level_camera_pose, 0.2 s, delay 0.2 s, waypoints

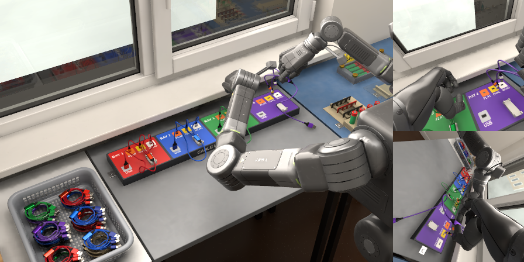R 304 1001 1382, -17 94 29, -86 0 -51, 2, tips 17 33 107, 20 56 109, 7 45 62, -10 43 56, -22 42 51. L 167 1053 1378, 29 90 31, 49 14 -86, 6, tips 17 -32 106, 18 -63 108, 6 -44 74, -10 -40 66, -21 -39 60. Base. Camera 1160, 0 67 75, 100 0 0
R576750595483594529414500449002t500500500i500500500m500500500r500500500l500500500 L542763595529590531549514414006t500500500i500500500m500500500r500500500l500500500 B500500500

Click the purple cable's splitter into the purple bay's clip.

R576751594475588541414500449000t499505497i500490494m500499501 L542763595529590531549514414007m500500499r500500499 B500500501
